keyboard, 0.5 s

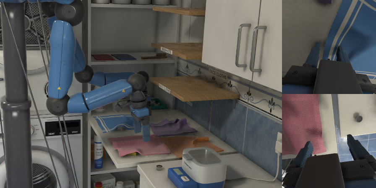R 24 564 1513, 13 99 5, 35 0 -94, 94. L 21 659 2039, 0 100 0, -94 0 -35, 46. Base. Camera 677, 1 25 97, 100 -3 0

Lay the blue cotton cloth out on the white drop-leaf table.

L> f4
